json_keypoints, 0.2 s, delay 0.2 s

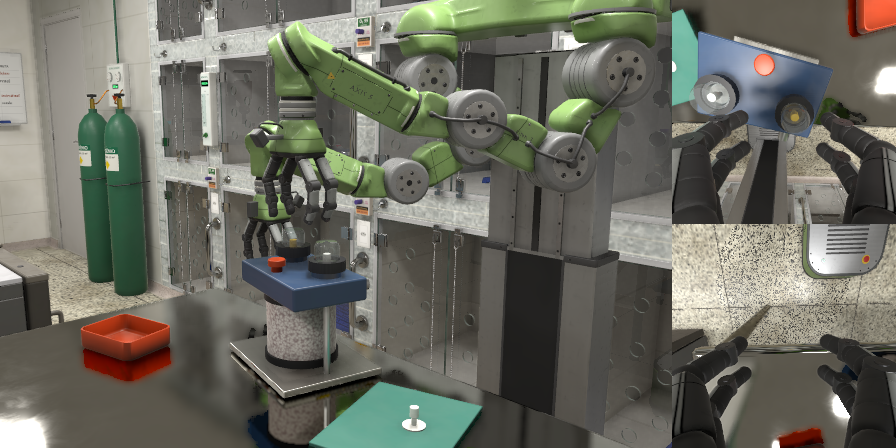R 377 -375 985, 0 1 -100, 0 100 1, 74, tips 18 -45 147, 18 45 147, -18 45 147, -18 -45 147. L 517 -110 1144, 0 1 -100, 0 -100 -1, 74, tips 18 45 147, 18 -45 147, -18 -45 147, -18 45 147. Base. Camera 1163 671 1315, -67 -72 -19, -73 68 0
{"right": {"points": [377.6, -376.1, 1105.3, 377.4, -422.0, 984.9, 377.4, -328.4, 985.6], "thumb": [18.4, -44.6, 146.8], "index": [18.4, 45.0, 146.8], "middle": [-18.4, 45.0, 146.8], "ring": [-18.4, -45.0, 146.8]}, "left": {"points": [516.7, -110.5, 1264.0, 516.5, -156.6, 1143.7, 516.6, -62.9, 1144.3], "thumb": [18.4, 45.0, 147.0], "index": [18.4, -44.7, 146.6], "middle": [-18.4, -44.7, 146.5], "ring": [-18.4, 44.7, 146.6]}, "base": [0.0, 0.0, 0.000]}

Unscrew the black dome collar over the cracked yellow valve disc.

{"right": {"points": [377.5, -371.1, 1107.1, 377.3, -417.7, 987.0, 377.3, -323.9, 987.2], "thumb": [18.4, -43.7, 146.7], "index": [18.4, 45.4, 147.1], "middle": [-18.4, 45.4, 147.1], "ring": [-18.4, -45.4, 147.1]}, "left": {"points": [517.3, -104.6, 1264.4, 517.1, -151.4, 1144.4, 517.1, -57.7, 1144.5], "thumb": [18.4, 45.2, 147.0], "index": [18.4, -44.9, 146.1], "middle": [-18.4, -44.9, 146.1], "ring": [-18.4, 44.9, 146.2]}, "base": [-1.7, -26.4, 0.000]}
